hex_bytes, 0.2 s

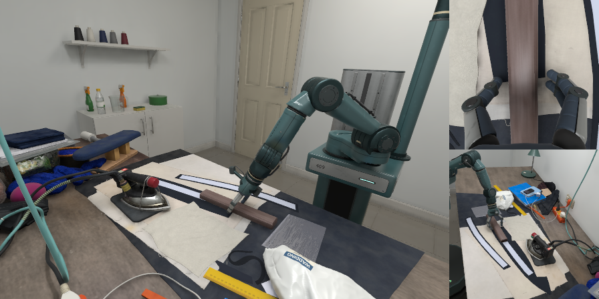R 56 464 677, -38 91 19, 53 5 85, 67, tips 0 -42 122, 10 40 123, -10 40 123. Camera 485, 1 36 93, 100 -3 0

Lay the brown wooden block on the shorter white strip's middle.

8008008008008008008828008AC802800762800800762802
